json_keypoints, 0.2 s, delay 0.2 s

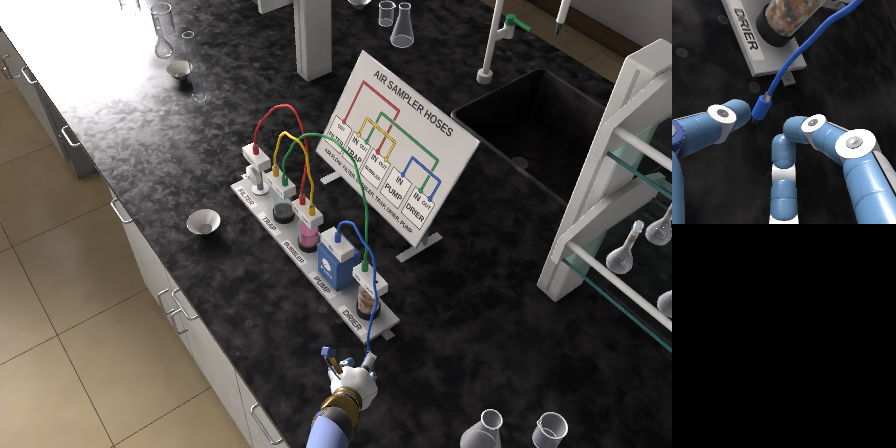R 649 58 918, 69 48 -54, 66 -72 20, 19, tips 0 -35 147, 7 4 146, -8 4 147. Base. Camera 201 -458 2152, 38 53 -76, 81 -58 0
{"arm": {"points": [566.6, 0.0, 982.9, 636.4, 72.2, 914.3, 662.2, 44.0, 921.9], "thumb": [0.0, -35.2, 146.6], "index": [7.1, 4.3, 146.4], "middle": [-7.7, 4.3, 146.8]}, "base": [0.0, 0.0, 0.000]}

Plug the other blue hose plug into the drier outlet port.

{"arm": {"points": [597.7, 2.0, 936.9, 662.7, 79.3, 869.3, 689.9, 54.4, 877.6], "thumb": [0.0, -35.3, 146.6], "index": [6.8, 3.8, 147.1], "middle": [-7.0, 4.2, 146.4]}, "base": [0.1, -0.2, 0.000]}
